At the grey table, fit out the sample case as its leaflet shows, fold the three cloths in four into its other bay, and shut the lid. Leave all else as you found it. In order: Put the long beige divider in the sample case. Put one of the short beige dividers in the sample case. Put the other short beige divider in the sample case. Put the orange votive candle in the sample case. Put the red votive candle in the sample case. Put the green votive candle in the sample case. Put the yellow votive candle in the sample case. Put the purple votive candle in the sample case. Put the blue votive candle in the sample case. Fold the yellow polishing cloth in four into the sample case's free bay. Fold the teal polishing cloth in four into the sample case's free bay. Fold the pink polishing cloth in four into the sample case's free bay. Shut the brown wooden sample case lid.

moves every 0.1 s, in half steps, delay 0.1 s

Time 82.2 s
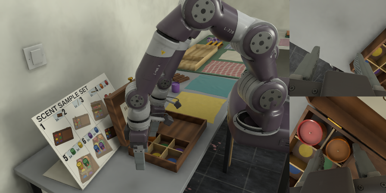C526 R497646462475597494476500597060e552531476 L490634400500600500510500599072e531520403

R573452542500502500500 L505498503
R575466561500508500500 L515498517498498500500
R567478576500514498503 L525498534498496500500
R559488586500518498500 L538498553500496500500
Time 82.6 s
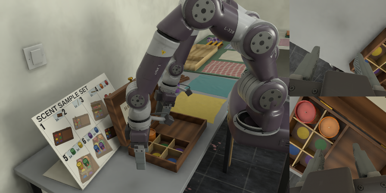C526 R509637470474596494478500597060e560522481 L491634401501600500510500600072e532519404

R556492592500520498500 L549498568502494500500
R555494594500522500500 L559498578500492500500
R553494595500522500503 L566498584500492500500
R555496598500520500500 L567498588502492500500
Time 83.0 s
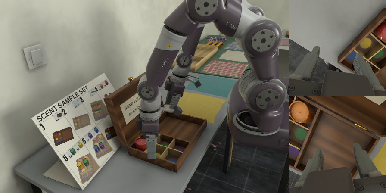C526 R522635490474596498494500600066e568515492 L502634417500600499505501600072e539516413

R557498598500520500500e553502550 L565498590502492500500e517494524
R557498596500520500500e529502529 L567498588502492498500e531492546
R554498591500520500503 L567498588500492498500
R550498582500518498500 L565498588502492498500
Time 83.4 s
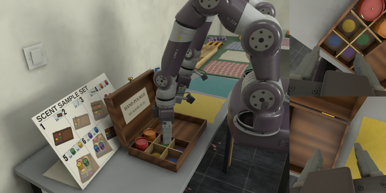C526 R532634509474596502508500600069e578515502 L515633435500600499499501600072e546514423

R546498573502516498500 L565500588502492498500
R538498559502514498500 L565498588502492498500
R530498549502512500500 L563498585502494498500
R523498538502510500500 L559498578502494498500
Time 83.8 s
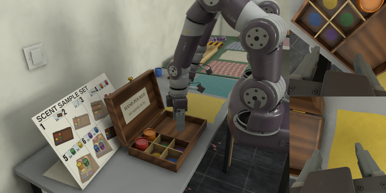C526 R540633523474597504518501598069e585515507 L528633454500600499493501600072e552515433

R517498526 L553498569502494498500
R510500512500504498500 L545500559502494498500
R505500503 L537500549502496498500
L527498537502496498500
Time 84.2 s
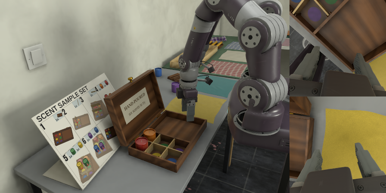C526 R543633528474597505522500598069e586515509 L537634466499600499490501599072e556515438

L521498525
R500498498 L512498513
hold
hold
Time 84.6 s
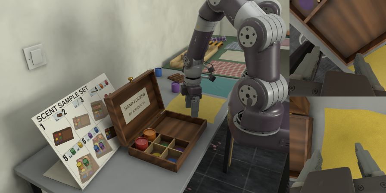C526 R543633528475597506523500597069e585515509 L541633472500600499488501599072e559516441

hold
hold
hold
R501498496 L501500496
hold
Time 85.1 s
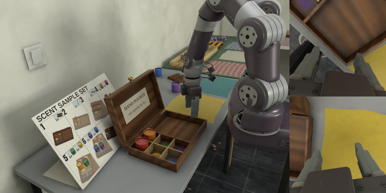C526 R543633528475597506523500597069e585515509 L541633472500600500488500599072e559516441

hold
L500498498
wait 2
B503495499
B509487496
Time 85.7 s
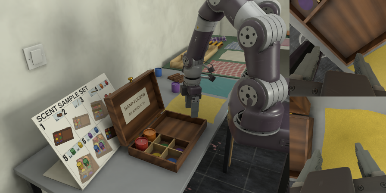C526 R543633528475597506523500597069e585515509 L541634472500600500488500599072e558516442

R500500502 B515478493
B521469491
B526461489
B531454487
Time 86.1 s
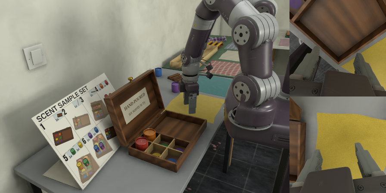C526 R543633538475597506524500597069e584515519 L539633482500600500490500599072e557516452

B534449486
B536445485
B537443484
B538443483
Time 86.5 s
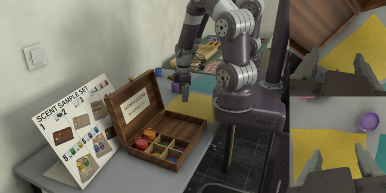C526 R542633569475597507529500596069e583515552 L536634514500600500494500600072e551516486

B538444483
B536446484
B533450486
B529456488
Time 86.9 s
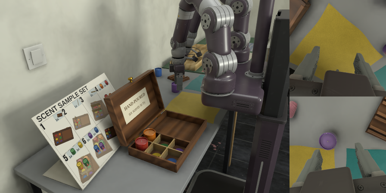C526 R543633601476597508533500594069e583515580 L534634545500600499499501600072e549516516

B525463489
B520471491
B514480494
B507489497
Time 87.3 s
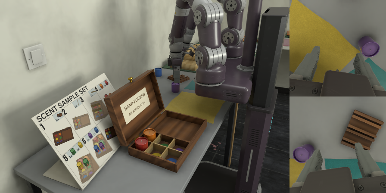C526 R544633620476597509536501593069e584515596 L534634565500600499502501600072e547516533

hold
hold
hold
hold
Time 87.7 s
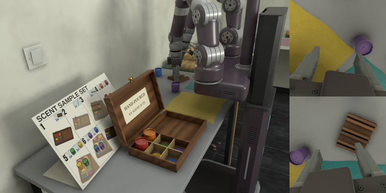C526 R545633621476597509536500593069e584515597 L534633567500600500502500600072e547516534

hold
hold
hold
hold
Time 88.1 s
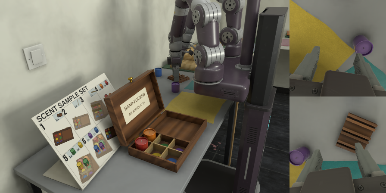C526 R544633622476597509536500593069e584515597 L534634567500600499502501600072e547516534

R486500499 L482498498500496502500
R467502503 L459500501501490504500
R446504505 L433502506501484506500
R429506507 L415502506498480508500
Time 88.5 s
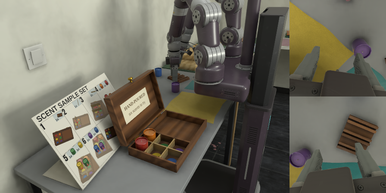C526 R541633622476597509536500593069e581515598 L530634567499600500499500600072e546517534

R416506509 L402500508498476510500
R410506509 L394500506499474512500
R406506510 L392502499499474512500
R404506510 L391502491497472512500
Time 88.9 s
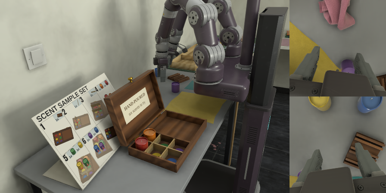C526 R523636624477597509536500593069e564519602 L508634569492600498480500598072e534521536

R406504508 L397502474497472512500
R412506508500498502500 L403504455497474512500
R425512508 L414506436496476511500
R437520509 L422508424496478509500
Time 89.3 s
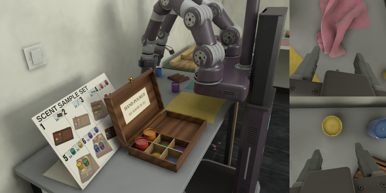C526 R503638627477597509536500593069e555528603 L487636562487599494462500592072e525525533

R457528509 L428508417496480509500
R476534509 L431508413496480509500
R486530507 L433508414494480507500
R493522505 L434508416494480507500
